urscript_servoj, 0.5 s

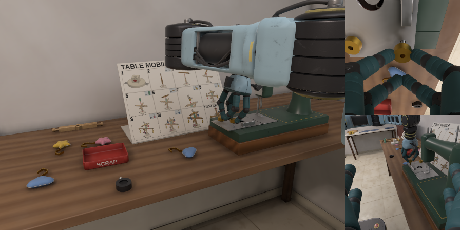R joints -7 45 39 102 -45 99 -147, 369 -337 265, 19 98 -7, 98 -20 -9, 112, tips 19 -66 131, 19 66 131, -19 66 131, -19 -66 131. L joints 90 22 -93 87 85 -101 68, 487 105 111, -1 26 -97, -100 -6 0, 17, tips 19 16 131, 19 -16 130, -19 -6 127, -19 5 127. Torso joints 612. Camera -162 516 370, 90 -31 -31, -33 -94 -2
servoj([-0.1268, 0.7782, 0.6720, 1.7760, -0.7795, 1.7310, -2.5701]) # right
rq_move(0) # right
set_thumb([0.019, -0.066, 0.131]) # right
set_index([0.019, 0.066, 0.131]) # right
set_middle([-0.019, 0.066, 0.131]) # right
set_ring([-0.019, -0.066, 0.131]) # right
servoj([1.5770, 0.3876, -1.6252, 1.5256, 1.4803, -1.7568, 1.1924]) # left
rq_move(217) # left
set_thumb([0.019, 0.016, 0.131]) # left
set_index([0.019, -0.016, 0.130]) # left
set_middle([-0.019, -0.006, 0.127]) # left
set_ring([-0.019, 0.005, 0.127]) # left
set_torso([0.612])

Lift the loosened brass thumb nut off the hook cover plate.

servoj([-0.1301, 0.7730, 0.6684, 1.7709, -0.7851, 1.7341, -2.5808]) # right
servoj([1.5877, 0.4297, -1.6379, 1.5994, 1.3295, -1.5630, 0.2058]) # left
rq_move(251) # left
set_thumb([0.019, 0.005, 0.126]) # left
set_index([0.019, 0.002, 0.123]) # left
set_middle([-0.019, 0.001, 0.123]) # left
set_ring([-0.019, -0.002, 0.123]) # left
set_torso([0.616])
